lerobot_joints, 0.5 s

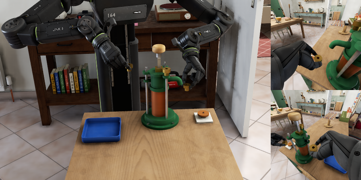R joints 48 58 -61 131 36 -55 95, 471 -92 205, 8 63 -77, 99 -12 1, 11, tips 13 23 104, 13 55 105, 6 38 52, -9 35 47, -18 35 43. L joints 34 47 -58 118 11 -58 109, 529 116 119, 30 -57 -76, -90 -45 -2, 11, tips 13 -23 104, 12 -55 105, 5 -38 53, -8 -35 48, -18 -35 43. Torso joints 719. Base. Camera 1574 -374 649, -87 24 -43, 29 96 -4
{"right_j1.pos": 48.1, "right_j2.pos": 57.7, "right_j3.pos": -61.4, "right_j4.pos": 131.3, "right_j5.pos": 36.3, "right_j6.pos": -55.0, "right_j7.pos": 95.5, "right_grip.pos": 13, "right_thumb_x.pos": 12.6, "right_thumb_y.pos": 23.4, "right_thumb_z.pos": 104.0, "right_index_x.pos": 12.8, "right_index_y.pos": 55.4, "right_index_z.pos": 104.9, "right_middle_x.pos": 5.5, "right_middle_y.pos": 37.7, "right_middle_z.pos": 52.4, "right_ring_x.pos": -8.8, "right_ring_y.pos": 35.0, "right_ring_z.pos": 47.2, "right_little_x.pos": -18.4, "right_little_y.pos": 35.0, "right_little_z.pos": 42.7, "left_j1.pos": 34.3, "left_j2.pos": 47.1, "left_j3.pos": -57.8, "left_j4.pos": 117.6, "left_j5.pos": 11.5, "left_j6.pos": -58.4, "left_j7.pos": 109.3, "left_grip.pos": 14, "left_thumb_x.pos": 12.9, "left_thumb_y.pos": -22.8, "left_thumb_z.pos": 104.2, "left_index_x.pos": 12.4, "left_index_y.pos": -55.4, "left_index_z.pos": 105.2, "left_middle_x.pos": 5.5, "left_middle_y.pos": -37.8, "left_middle_z.pos": 53.1, "left_ring_x.pos": -8.5, "left_ring_y.pos": -35.0, "left_ring_z.pos": 47.6, "left_little_x.pos": -18.1, "left_little_y.pos": -34.7, "left_little_z.pos": 42.8, "t1.pos": 719.3, "forward.pos": 0.0, "left.pos": 0.0, "turn_left.pos": 0.0}

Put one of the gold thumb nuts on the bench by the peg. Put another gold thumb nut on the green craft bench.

{"right_j1.pos": 28.3, "right_j2.pos": 44.8, "right_j3.pos": -65.0, "right_j4.pos": 122.2, "right_j5.pos": -2.5, "right_j6.pos": -64.0, "right_j7.pos": 118.8, "right_grip.pos": 0, "right_thumb_x.pos": 14.8, "right_thumb_y.pos": 42.7, "right_thumb_z.pos": 97.4, "right_index_x.pos": 15.8, "right_index_y.pos": 36.4, "right_index_z.pos": 98.1, "right_middle_x.pos": 5.5, "right_middle_y.pos": 37.7, "right_middle_z.pos": 52.3, "right_ring_x.pos": -9.0, "right_ring_y.pos": 35.2, "right_ring_z.pos": 47.0, "right_little_x.pos": -18.1, "right_little_y.pos": 35.0, "right_little_z.pos": 42.6, "left_j1.pos": 26.7, "left_j2.pos": 40.2, "left_j3.pos": -60.1, "left_j4.pos": 103.8, "left_j5.pos": -2.7, "left_j6.pos": -48.6, "left_j7.pos": 114.7, "left_grip.pos": 0, "left_thumb_x.pos": 14.7, "left_thumb_y.pos": -42.8, "left_thumb_z.pos": 97.5, "left_index_x.pos": 15.8, "left_index_y.pos": -36.1, "left_index_z.pos": 98.6, "left_middle_x.pos": 5.4, "left_middle_y.pos": -37.8, "left_middle_z.pos": 53.0, "left_ring_x.pos": -8.8, "left_ring_y.pos": -34.3, "left_ring_z.pos": 48.4, "left_little_x.pos": -17.8, "left_little_y.pos": -34.7, "left_little_z.pos": 42.7, "t1.pos": 719.0, "forward.pos": 0.1, "left.pos": 0.2, "turn_left.pos": 0.0}
